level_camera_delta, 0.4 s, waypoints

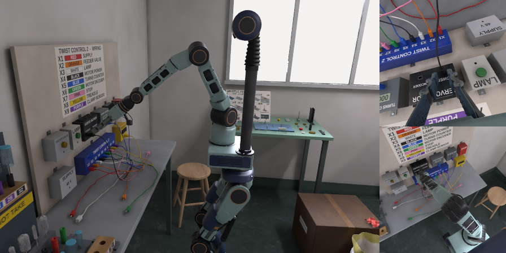R -460 455 1360, -76 64 8, -12 -1 -99, 27. Base. Camera 744, 1 30 95, 100 -2 0

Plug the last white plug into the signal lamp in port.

R552478458500477500500 B500500500
